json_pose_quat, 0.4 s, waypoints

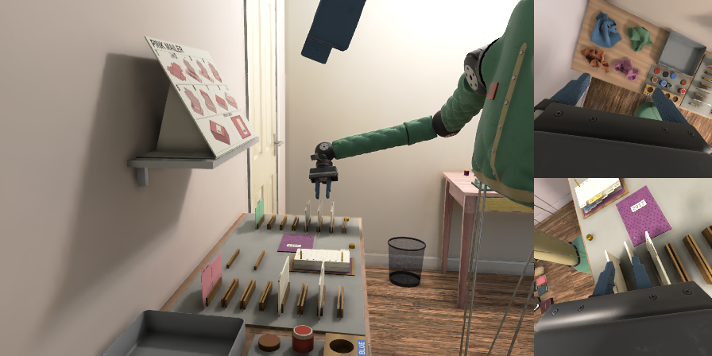R 531 -629 150, 7 68 -73, 96 -25 -14, 31. L 587 760 605, 36 2 -93, 4 -100 0, 110. Base. Camera 599 1050 573, 9 -97 -21, -100 -9 -1
{"right": {"position": [0.531, -0.629, 0.150], "rotation": [0.272, -0.753, -0.548, -0.243], "gripper": 0.031}, "left": {"position": [0.587, 0.760, 0.605], "rotation": [0.006, -0.983, -0.021, -0.184], "gripper": 0.110}, "base": [0.000, 0.000, 0.000]}

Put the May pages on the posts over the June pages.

{"right": {"position": [0.537, -0.669, 0.130], "rotation": [0.209, -0.711, -0.632, -0.227]}}
